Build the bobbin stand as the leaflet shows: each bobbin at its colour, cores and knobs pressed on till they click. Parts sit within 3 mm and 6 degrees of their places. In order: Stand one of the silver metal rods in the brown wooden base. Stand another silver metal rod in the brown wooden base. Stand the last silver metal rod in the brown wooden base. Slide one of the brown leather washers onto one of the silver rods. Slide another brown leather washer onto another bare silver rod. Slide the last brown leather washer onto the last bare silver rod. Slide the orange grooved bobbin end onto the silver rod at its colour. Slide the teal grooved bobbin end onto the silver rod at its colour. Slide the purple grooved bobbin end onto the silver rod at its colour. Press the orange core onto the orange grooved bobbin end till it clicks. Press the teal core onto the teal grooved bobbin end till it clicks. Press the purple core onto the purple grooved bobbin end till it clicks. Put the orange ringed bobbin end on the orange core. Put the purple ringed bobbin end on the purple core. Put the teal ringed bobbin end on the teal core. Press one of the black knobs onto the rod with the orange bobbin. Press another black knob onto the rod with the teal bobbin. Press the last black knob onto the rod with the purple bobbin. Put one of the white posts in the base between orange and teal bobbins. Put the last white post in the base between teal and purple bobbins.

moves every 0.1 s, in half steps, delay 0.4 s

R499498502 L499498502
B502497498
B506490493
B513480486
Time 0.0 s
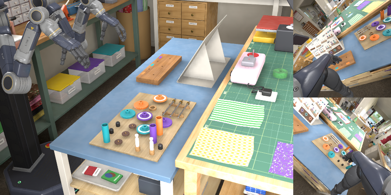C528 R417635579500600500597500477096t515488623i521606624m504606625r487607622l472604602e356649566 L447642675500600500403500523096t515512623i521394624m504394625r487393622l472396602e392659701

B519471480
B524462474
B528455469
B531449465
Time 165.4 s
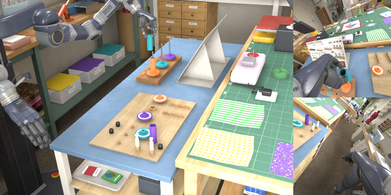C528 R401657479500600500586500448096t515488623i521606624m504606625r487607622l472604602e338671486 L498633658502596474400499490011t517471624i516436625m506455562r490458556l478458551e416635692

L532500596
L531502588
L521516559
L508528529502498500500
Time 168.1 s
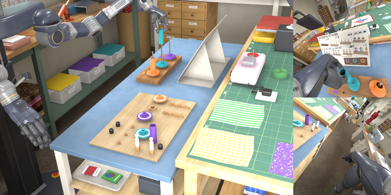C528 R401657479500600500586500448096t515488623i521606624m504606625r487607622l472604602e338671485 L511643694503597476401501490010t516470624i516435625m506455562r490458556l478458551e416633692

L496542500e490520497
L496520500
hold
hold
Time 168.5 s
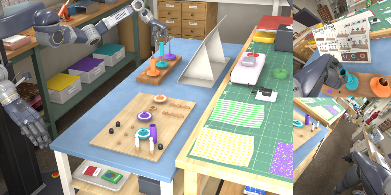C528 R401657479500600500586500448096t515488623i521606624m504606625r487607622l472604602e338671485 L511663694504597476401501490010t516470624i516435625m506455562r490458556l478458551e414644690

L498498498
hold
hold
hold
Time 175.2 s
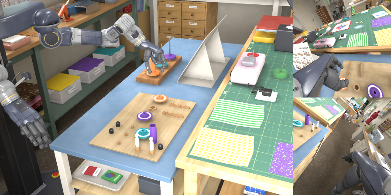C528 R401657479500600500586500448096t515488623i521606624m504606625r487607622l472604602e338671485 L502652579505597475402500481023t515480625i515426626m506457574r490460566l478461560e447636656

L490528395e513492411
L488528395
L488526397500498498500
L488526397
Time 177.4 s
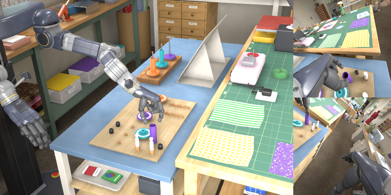C528 R401657479500600500586500448096t515488623i521606624m504606625r487607622l472604602e338671485 L498672522506597475403500477023t515480625i515426626m506457574r490460566l478461560e450636605

L500528502
L498516502
hold
hold
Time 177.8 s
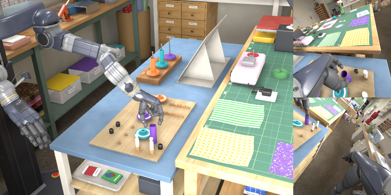C528 R401657479500600501586500448096t515488623i521606624m504606625r487607622l472604602e338671485 L498678522506597475403500477023t515480625i515426626m506457574r490460566l478461560e449639605

Lt500495500i500505500
Li500506500
Lt500495500i500506500
Lt500495500i500506500
Lt500496500i500506500
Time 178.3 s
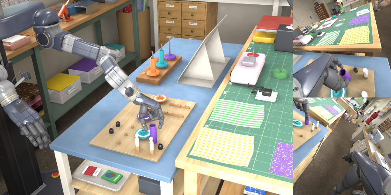C528 R401657479500600500586500448096t515488623i521606624m504606625r487607622l472604602e338671485 L497680522506597475403500477022t515479625i515427626m506457574r490460566l478461560e449640605

Lt500495500i501507500
Lt500495499i501507498
Lt501486496i502515495m500500497r500499498l501499498
Lt502477492i503522491r500500497
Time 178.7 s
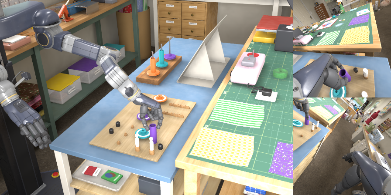C528 R401657479500600500586500448096t515488623i521606624m504606625r487607622l472604602e338671485 L498680522506597475403500477013t515473625i515434626m507457574r490460566l478461560e449640605

Lt503475491i504522491m500500497l501500497
Lt502474491i504524491m500500497r500500497l501500497
Lm500500497r500500497
L498496502m500500497r500500497l500500498
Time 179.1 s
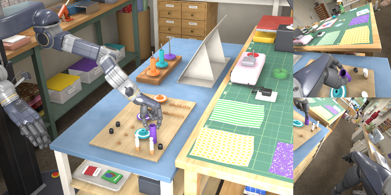C528 R401657479500600501586500448096t515488623i521606624m504606625r487607622l472604602e338671485 L498680522506597475403500477011t515472625i515437625m507456572r490459564l479460558e449640605

L498488502m500500497r500500497l500500498
L500476502
L500464502t503475491m500500497r500499497l500499498
L498458502e506472496
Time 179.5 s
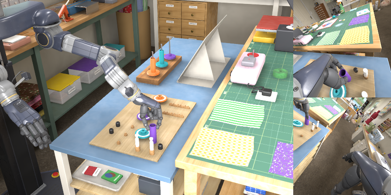C528 R401657479500600501586500448096t515488623i521606624m504606625r487607622l472604602e338671485 L497680522506597475403500477010t515471624i515436626m507456569r490460561l479460555e449640605

L498460504m500500497l500499498e506472496
L500466504
L498480502m500499498r500499499l500499499
hold
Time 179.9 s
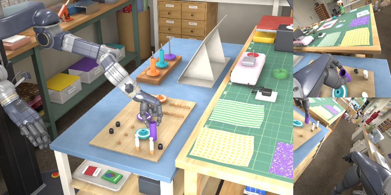C528 R401657479500600500586500448096t515488623i521606624m504606625r487607622l472604602e338671485 L498674522506597475403499477010t515471624i515436626m507456566r490459558l478460553e450636605

hold
L500498502r499499499
L500496506
L501490524500498500500
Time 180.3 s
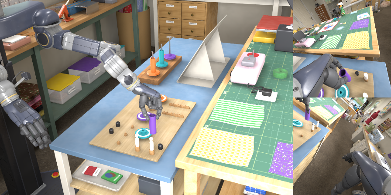C528 R401657479500600500586500448096t515488623i521606624m504606625r487607622l472604602e338671485 L497669522506597475403500477010t515471624i515436626m507455563r490458556l478458551e450634605

L503484546500494500500
L508482573500492500500
L511482593500490500500
L514482603500488500500e511504579
L512480605500488500500
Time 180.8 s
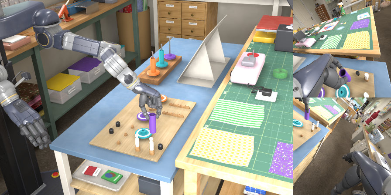C528 R401657479500600501586500448096t515488623i521606624m504606625r487607622l472604602e338671485 L498667525506597475403500476010t515471624i515436626m507455563r489458556l478458551e451634608

L512480607500488500500
L512480605500490500500
L512482605502490500500e492504574
L512482605502488500500e490496572
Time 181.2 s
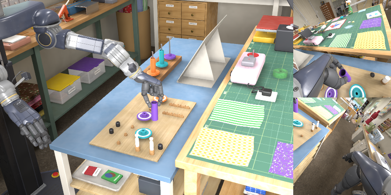C528 R401657479500600501586500448096t515488623i521606624m504606625r487607622l472604602e338671485 L501663548509596475406500467010t515471624i515436626m507455563r489458556l478458551e453636625

L512480605500488500500e486498571
L510480605500488500500e482500567
L510480605500488502500
L512480603500488502500
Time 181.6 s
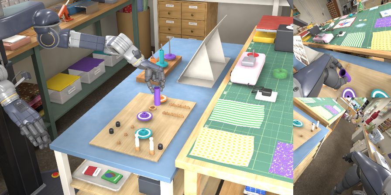C528 R401657479500600501586500448096t515488623i521606624m504606625r487607622l472604602e338671485 L503660568511597476408501460010t515471624i515436626m507455563r489458556l478458551e451637643

L512480603500488500500e472500560
L512482605502488500500t504476491r500499500e471496558
L512480605502488500500e469496556
L510480603500488500500e469496550
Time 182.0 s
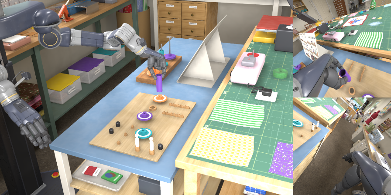C528 R401657479500600500586500448096t515488623i521606624m504606625r487607622l472604602e338671485 L507655593513596477413500451010t515471624i515436626m507455563r489458556l478458551e446638657

L510480603500488500500e469496546
L512480603502488500500e467496544
L512480603502488498500e470494538
L512480603500488498500e470494534
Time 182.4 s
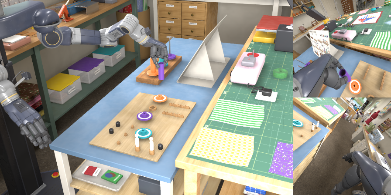C528 R401657479500600500586500448096t515488623i521606624m504606625r487607622l472604602e338671485 L510651616515597478418500443010t516471624i515436626m507455563r490457556l478458551e439637670

L510480605500488500500e470494532
L510478605500488500500e474488529
L510478603500488500500e477488525
L510480603502488500500e481484521
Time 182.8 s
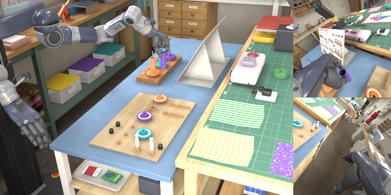C528 R401657479500600500586500448096t515488623i521606624m504606625r487607622l472604602e338671485 L512648636517597480422501437010t516471624i515436626m507455563r490457556l478458551e432636679

L512480603502488498500e483482519
L510480603500488498500e487482515
L510480603500488498500t502476492i505525490e491482512
L510480603500488498500e495476510
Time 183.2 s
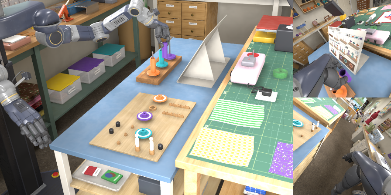C528 R401657479500600500586500448096t515488623i521606624m504606625r487607622l472604602e338671485 L515643659518597481428500431010t516471624i515436626m507455563r490457556l478458551e427633685

L510480603500488500500
L510478603502488498500
L510480601502488498500t507477492i496525489
L510480601502486498500t509477492i496526489
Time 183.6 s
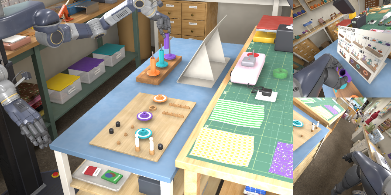C528 R401657479500600500586500448096t515488623i521606624m504606625r487607622l472604602e338671485 L518640682520597483434500424010t515471624i520436626m507455563r490457556l478458551e424629688

L510480599502488498500t511477492i499525489
Re500500500 L509486591502490500500t508476492i503524491e519456487
L504506560500492500500
L502522528t502475491
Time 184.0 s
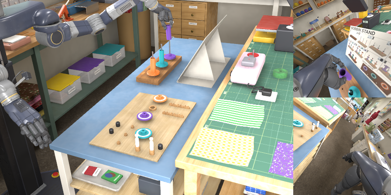C528 R401657479500600500586500448096t515488623i521606624m504606625r487607622l472604602e338671485 L521635708521597485443500418010t514471624i517436626m507455563r490457556l478458551e425623688

L501520510502498498500
L498506502
hold
hold
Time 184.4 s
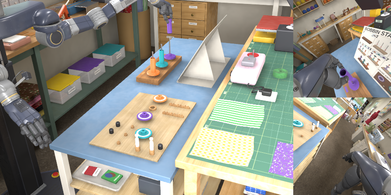C528 R401657479500600500586500448096t515488623i521606624m504606625r487607622l472604602e338671485 L523636722522597486447500415011t519471624i518436626m507455563r490457556l478458551e428618686

hold
hold
L498498498
L496498496
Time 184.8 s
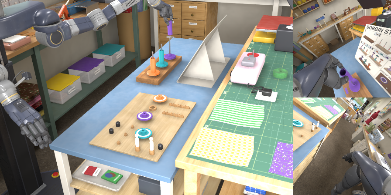C528 R401657479500600500586500448096t515488623i521606624m504606625r487607622l472604602e338671485 L523637722522597487447501415011t518471624i518436626m507455563r490457556l478458551e427619686

hold
hold
hold
hold
hold
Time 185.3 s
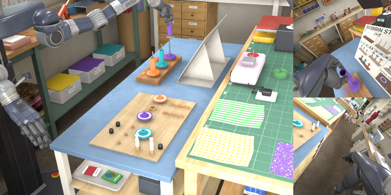C528 R401657479500600500586500448096t515488623i521606624m504606625r487607622l472604602e338671485 L523638722522597487447501415011t518471624i518436626m507455563r490457556l478458551e427619686

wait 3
L498508498504500504500
L498522498508500508500
L498552498506500506500
L498580498
L496592500
L496586500e488548503
